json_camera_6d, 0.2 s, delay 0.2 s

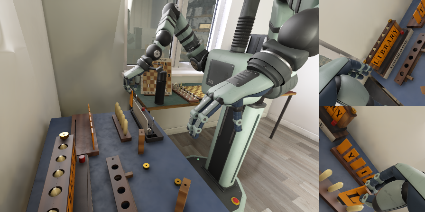R -130 -68 733, -14 89 44, -90 7 -43, 0, tips 13 31 104, 20 44 105, 6 44 106, -9 36 47. L 109 41 310, -11 91 41, 98 3 20, 81, tips 13 10 103, 18 -89 104, 3 -89 105, -11 -90 102. Base. Camera 463, 10 -91 -41
{"right": {"position": [-0.130, -0.068, 0.733], "rotation": [0.412, 0.455, -0.789, -0.900, 0.068, -0.431], "gripper": 0.000, "thumb": [0.013, 0.031, 0.104], "index": [0.020, 0.044, 0.105], "middle": [0.006, 0.044, 0.106], "ring": [-0.009, 0.036, 0.047]}, "left": {"position": [0.109, 0.041, 0.310], "rotation": [-0.171, -0.422, 0.890, 0.979, 0.027, 0.201], "gripper": 0.081, "thumb": [0.013, 0.010, 0.103], "index": [0.018, -0.089, 0.104], "middle": [0.003, -0.089, 0.105], "ring": [-0.011, -0.090, 0.102]}, "base": [0.000, 0.000, 0.000]}

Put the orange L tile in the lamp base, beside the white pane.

{"right": {"position": [-0.039, -0.037, 0.714], "rotation": [0.410, 0.473, -0.780, -0.899, 0.064, -0.434], "gripper": 0.000, "thumb": [0.015, 0.048, 0.098], "index": [0.018, 0.035, 0.102], "middle": [0.005, 0.036, 0.102], "ring": [-0.009, 0.036, 0.047]}, "left": {"position": [0.109, 0.041, 0.309], "rotation": [-0.171, -0.423, 0.890, 0.979, 0.027, 0.201], "gripper": 0.081, "thumb": [0.013, 0.010, 0.103], "index": [0.018, -0.089, 0.104], "middle": [0.003, -0.089, 0.105], "ring": [-0.011, -0.090, 0.102]}, "base": [0.000, 0.000, 0.000]}
